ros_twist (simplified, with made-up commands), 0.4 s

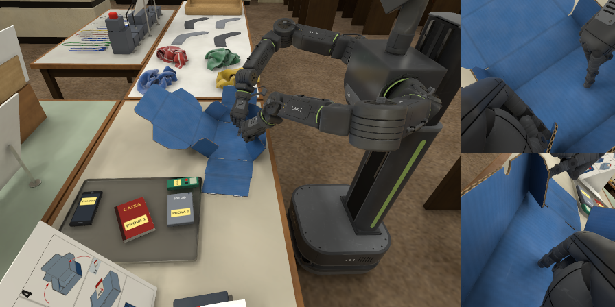R 524 -49 12, 1 3 -100, 31 95 3, 52, tips 12 -6 104, 12 79 107, 5 38 53, -9 36 47, -18 35 43. L 495 95 72, -15 -23 -96, -97 22 10, 0, tips 18 -37 68, 15 -39 104, 5 -36 63, -8 -34 55, -19 -33 50. Base. Camera 596 844 642, -2 -76 -65, -100 2 1

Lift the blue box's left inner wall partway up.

right_twist: {linear: {x: 0.000, y: 0.000, z: 0.000}, angular: {x: 0.00, y: 0.00, z: 0.00}}
right_gripper: {position: 0.037}
right_thumb: {thumb_x: 0.000, thumb_y: -0.008, thumb_z: 0.001}
right_index: {index_x: 0.000, index_y: 0.007, index_z: 0.000}
right_middle: {middle_x: 0.000, middle_y: 0.000, middle_z: 0.000}
right_ring: {ring_x: 0.000, ring_y: 0.000, ring_z: 0.000}
right_little: {little_x: 0.000, little_y: 0.000, little_z: 0.000}
left_twist: {linear: {x: 0.042, y: 0.112, z: 0.035}, angular: {x: 0.05, y: -0.20, z: -0.64}}
left_gripper: {position: 0.000}
left_thumb: {thumb_x: 0.000, thumb_y: 0.000, thumb_z: 0.000}
left_index: {index_x: 0.001, index_y: 0.004, index_z: -0.001}
left_middle: {middle_x: 0.000, middle_y: 0.000, middle_z: 0.000}
left_ring: {ring_x: 0.000, ring_y: 0.000, ring_z: 0.000}
left_little: {little_x: 0.000, little_y: 0.000, little_z: 0.000}
cmd_vel: {linear: {x: 0.000, y: 0.000}, angular: {z: 0.000}}
